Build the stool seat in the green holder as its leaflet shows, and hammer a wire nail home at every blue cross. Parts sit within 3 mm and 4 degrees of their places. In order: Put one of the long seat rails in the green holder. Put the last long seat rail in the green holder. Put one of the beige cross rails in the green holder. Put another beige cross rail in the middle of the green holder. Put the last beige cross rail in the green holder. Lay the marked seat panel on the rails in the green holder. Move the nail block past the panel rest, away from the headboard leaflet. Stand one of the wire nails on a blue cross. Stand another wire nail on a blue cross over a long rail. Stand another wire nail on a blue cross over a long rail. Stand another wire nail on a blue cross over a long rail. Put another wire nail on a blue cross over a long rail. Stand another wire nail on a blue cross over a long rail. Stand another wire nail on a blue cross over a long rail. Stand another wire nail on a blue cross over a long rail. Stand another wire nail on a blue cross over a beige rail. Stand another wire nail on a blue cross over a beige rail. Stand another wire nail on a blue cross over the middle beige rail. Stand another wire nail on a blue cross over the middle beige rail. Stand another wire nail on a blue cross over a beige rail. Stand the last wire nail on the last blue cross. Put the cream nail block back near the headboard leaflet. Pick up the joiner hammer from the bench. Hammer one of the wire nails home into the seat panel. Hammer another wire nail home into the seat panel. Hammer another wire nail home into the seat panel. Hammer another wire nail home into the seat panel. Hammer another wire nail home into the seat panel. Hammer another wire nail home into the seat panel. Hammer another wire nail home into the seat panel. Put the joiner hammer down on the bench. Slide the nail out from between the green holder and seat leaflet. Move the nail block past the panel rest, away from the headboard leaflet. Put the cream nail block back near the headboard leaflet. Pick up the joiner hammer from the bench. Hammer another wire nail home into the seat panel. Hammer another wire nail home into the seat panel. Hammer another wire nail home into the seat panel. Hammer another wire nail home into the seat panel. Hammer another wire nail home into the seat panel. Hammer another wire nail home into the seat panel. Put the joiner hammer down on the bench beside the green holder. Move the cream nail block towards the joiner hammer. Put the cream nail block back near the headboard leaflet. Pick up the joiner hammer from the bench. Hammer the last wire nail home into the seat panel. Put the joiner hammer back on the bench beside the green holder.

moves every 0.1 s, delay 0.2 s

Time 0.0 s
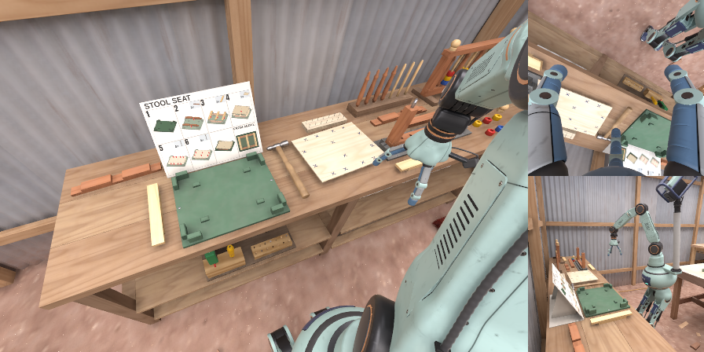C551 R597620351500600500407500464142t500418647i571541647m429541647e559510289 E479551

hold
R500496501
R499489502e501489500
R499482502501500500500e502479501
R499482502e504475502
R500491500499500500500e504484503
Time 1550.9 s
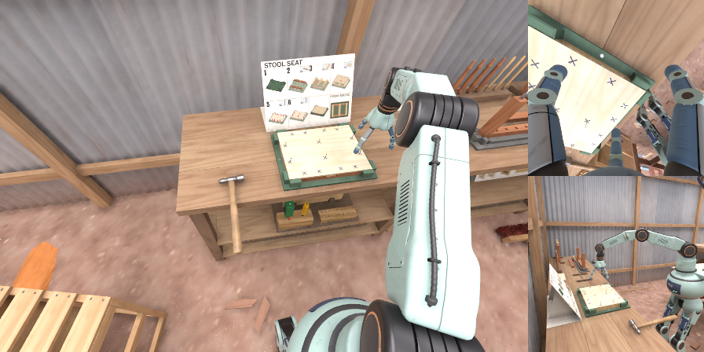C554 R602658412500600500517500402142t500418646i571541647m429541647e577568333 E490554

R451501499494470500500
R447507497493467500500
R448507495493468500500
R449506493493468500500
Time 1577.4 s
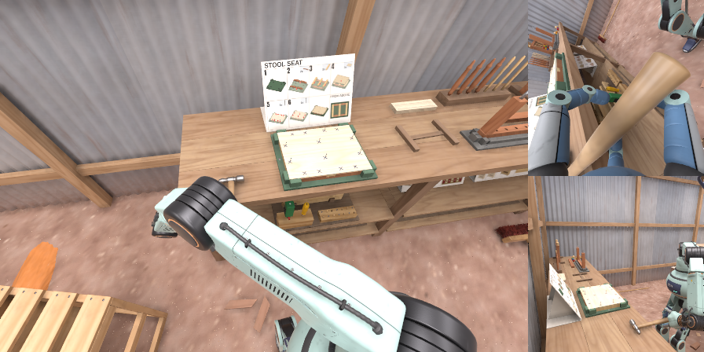C554 R479691329586550511450587494022t500482632i518511632m485509632e473590299 E490554

Rt500515491i482489486m518490485
Rt500510495i486492490m514492489
Rt500507498i489494494m511493493
Rt500505499i492496496m508495496
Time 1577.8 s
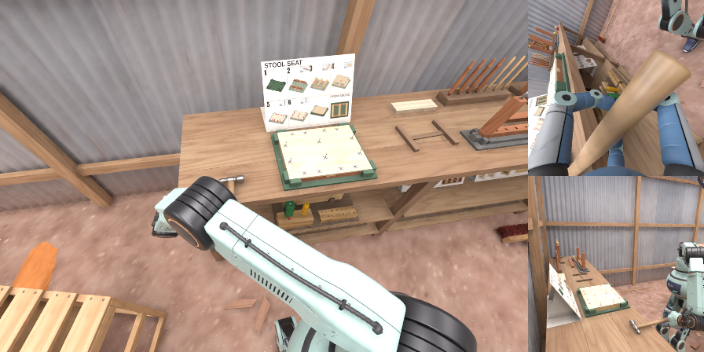C554 R480691329586550511450587494000t500492628i508504628m495503627e473590299 E490554

Rt500502501i497499499m504497499
Rt500499502i501501502m500500502
Ri502501502m499500502
Rt500499501i501501501
Rt500501500m500499500
Rt500508495i489494492m510493492
Rt500515489i481489483m518489482
Rt500516488i480489481m520488480
Rt500512492i486492488m516491486
Rt500507495i490495492m511493491
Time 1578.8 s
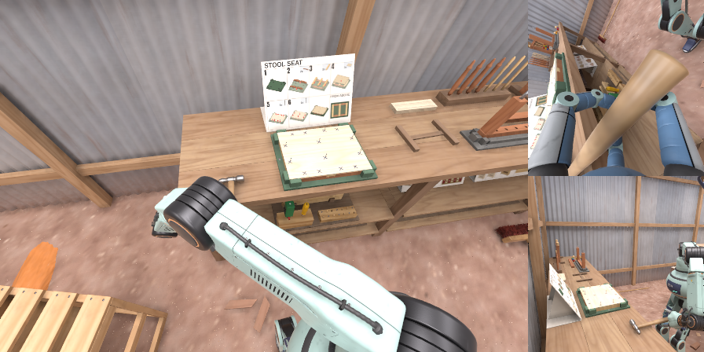C554 R480691329586550511451587494000t500493630i507503630m495503630e473590299 E490554

Rt500503498i495497497m507496496
Rt500499500i501500500m501499499
Rt500498501i502501501m501500500
Rt500499500m501500500
hold
Ri499500500
R500499500499500500500t500508494i489494491m511494490
R500494500497500500500t500515488i481489482m519489480
R500489500494500499500t500516487i480488480m520488478
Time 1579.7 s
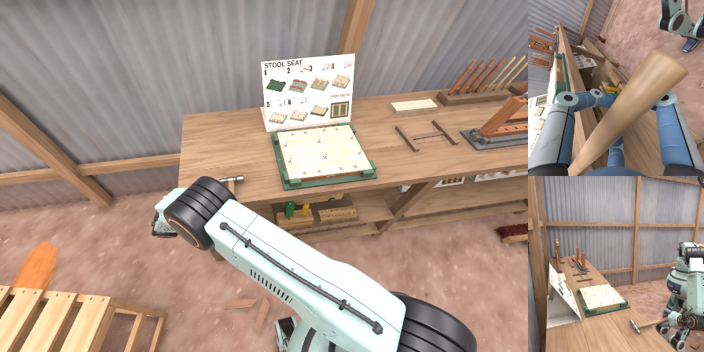C554 R480691329586550511451587494001t500491632i509505631m495504632e473590299 E490554

R500486500492500499500t500510492i486492488m515491486
R500485501492500498500t500506495i490495492m510494491
R500487501493500499500t500502498i496498497m505497496
R500490500494500499500t500498501i501501501m500501500
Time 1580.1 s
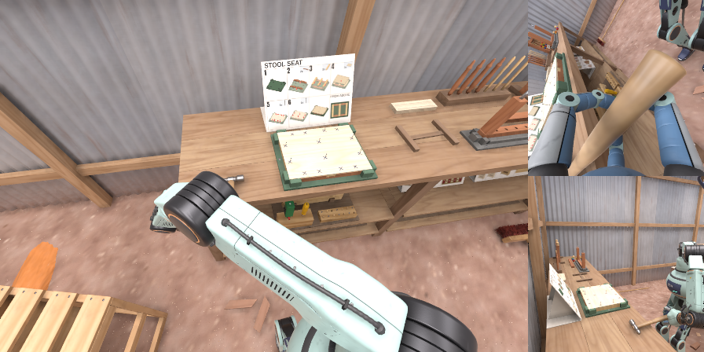C554 R480686329587550507452586486000t500493630i507503630m496503630e473587299 E490554

Rt500497501i502501501
R500499500m500501500
hold
Rt500508494i491494492m510495491
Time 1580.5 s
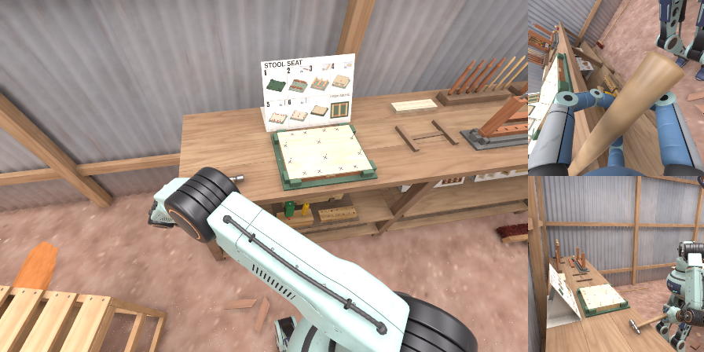C554 R480682329587549504453586480002t500490631i509504631m495504631e474585300 E490554

Rt500515488i482490483m518490481
Rt500517486i480488479m521489477
Rt500513491i482491486m519491484
Rt500519492i484492493m517491491
Rt500528498i493498510m508496508
Rt500532500i505505521m492506521
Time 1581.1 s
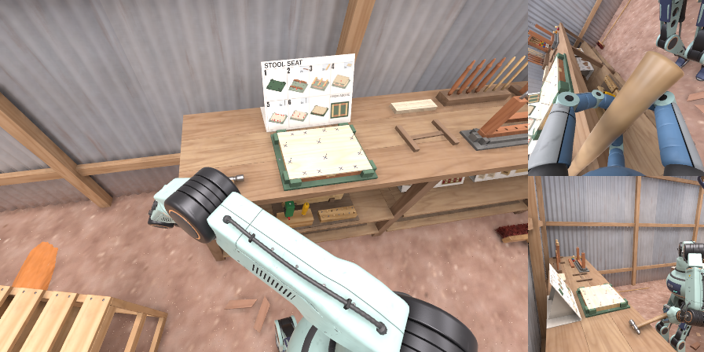C554 R479682329587549504453586480000t500493630i508502629m496504630e474585300 E490554

Rt500533494i511509520m484509520
Rt500527488i507503511m490505511
Rt500522486i501497504m496498503
Rt500520487i490489498m506495499
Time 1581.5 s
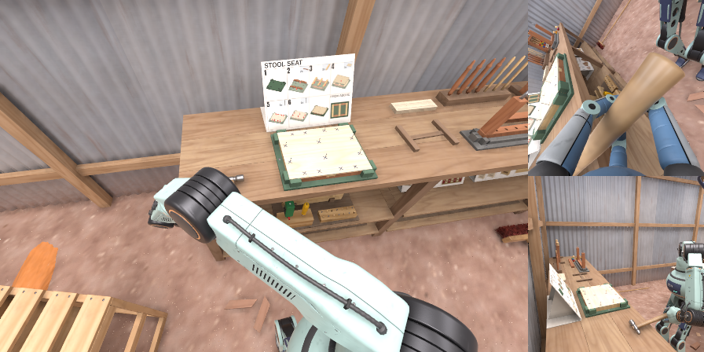C554 R480682329587549504453586480010t500507643i511511648m492514648e474585300 E490554

Rt500515490i468473486m533475482
Rt500506492i440452428m556460423
Rt500496493i464464380m529474375
Rt500495491i496486373m509489372
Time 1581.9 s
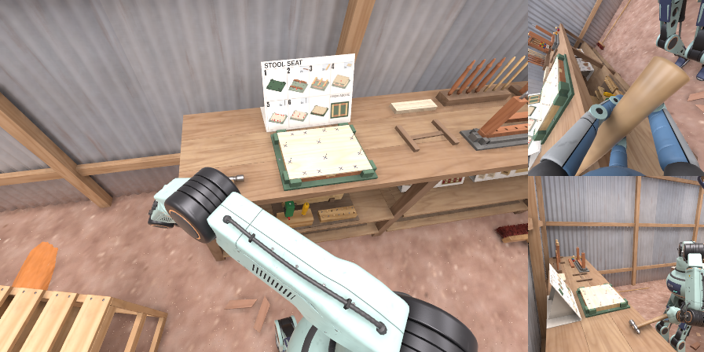C554 R480682329587548503453586481023t500509646i515523654m488518653e474586300 E490554

Rt500500490i502493376m505501372
Rt500500493i519502395m508525383
Rt500497497i519503395m496528385
Ri521501397m488532386
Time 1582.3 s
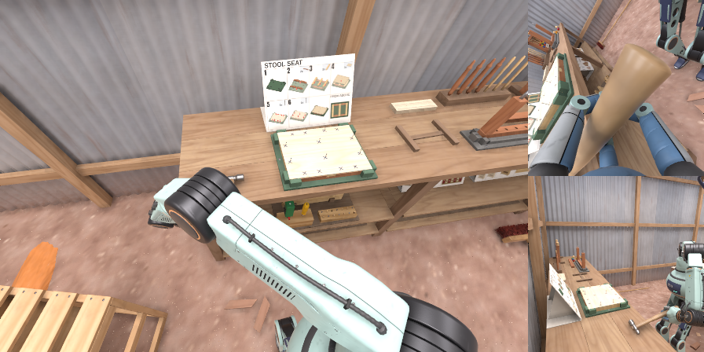C554 R480682329587549504453586480012t500497640i483499627m491480635e474586300 E490554

Rt500498501i520501398m499527385
Rt500497502i523502397m505523387
R500499500t500498502i522501398m505521387
Rt500496502i521501399m503522386
R500499500t500498502i524503398m496526384
Rt500496503i522501400m487530384
